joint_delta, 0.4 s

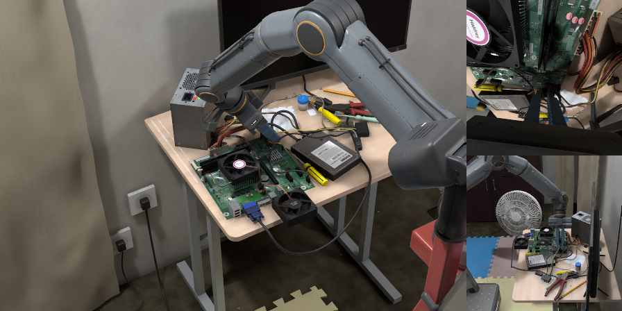R joints -18 53 84 -37 62 133, 732 56 32, -1 -56 -83, 100 -3 0, 15. Torso joints 456. Camera -564 814 1312, 67 -33 -67, -48 -88 -4

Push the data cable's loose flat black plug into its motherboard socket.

R505508502507483494485
